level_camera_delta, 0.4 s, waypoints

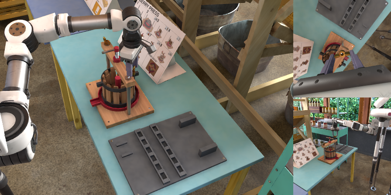R -32 839 943, 1 100 0, -35 0 -94, 47. Base. Camera 1135, 2 73 69, 100 -3 0

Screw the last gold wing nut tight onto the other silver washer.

R483513512500479500490 B500500500
